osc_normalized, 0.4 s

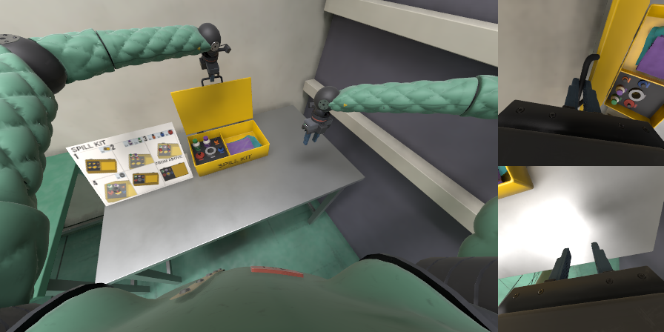R 681 -345 212, 0 0 -100, 30 -96 0, 40. L 1005 99 369, 44 14 -89, -85 -26 -46, 10. Base. Head -5 52. Camera 143 -10 755, 61 -5 -79, -9 -100 0

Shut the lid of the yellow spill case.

[-0.004, 0.001, 0.003, 0.000, 0.000, 0.000, 0.28, -0.579, -0.168, -0.021, -0.006, 0.000, -0.003, 0.84, 0.000, 0.000, 0.000, 0.000, 0.000]
